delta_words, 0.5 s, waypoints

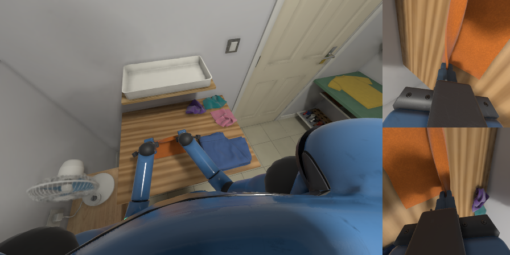R -67 769 430, -18 82 55, -26 -58 78, 4. L -255 769 370, -17 82 54, 25 57 -78, 4. Base. Camera 1609, 0 84 55, 100 0 0

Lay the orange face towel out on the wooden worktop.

R right 8 down 25 near 24 tipaway 8 tipleft 2 close 1 L right 8 down 25 near 26 tipaway 8 tipleft 3 close 2 B500500500
